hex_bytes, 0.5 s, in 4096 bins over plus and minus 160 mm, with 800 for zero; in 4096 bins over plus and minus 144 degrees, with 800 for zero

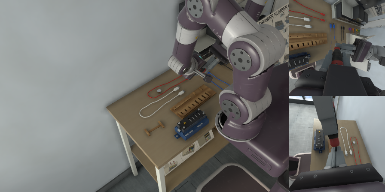R 198 721 810, -69 68 -25, -57 -29 77, 5. L 165 677 767, 45 67 59, 70 -68 24, 30. Base. Camera 940, -8 73 68, 99 11 0

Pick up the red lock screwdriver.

7FA7FA8087FC7FF804B8B8017FD7FB800800800FF3800800800
